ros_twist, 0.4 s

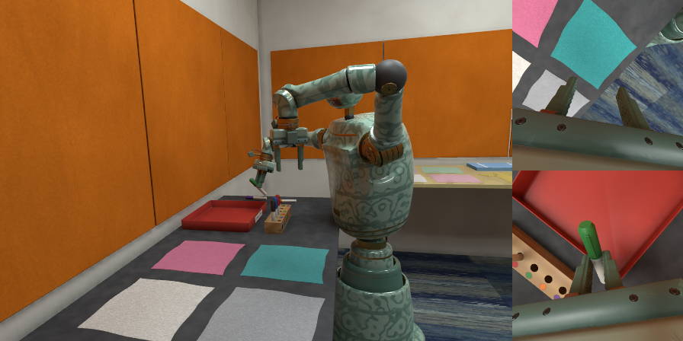R 440 -283 146, 36 16 -92, 43 -90 1, 16. L 431 274 320, -1 -2 -100, -100 0 1, 60. Base. Camera 707 1296 493, -16 -97 -17, -98 17 -5

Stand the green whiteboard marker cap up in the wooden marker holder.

right_twist: {linear: {x: -0.039, y: 0.073, z: 0.000}, angular: {x: 0.19, y: -0.29, z: 0.49}}
right_gripper: {position: 0.000}
left_twist: {linear: {x: 0.000, y: 0.000, z: 0.000}, angular: {x: 0.00, y: 0.00, z: 0.00}}
left_gripper: {position: 0.060}
cmd_vel: {linear: {x: 0.000, y: 0.000}, angular: {z: 0.000}}
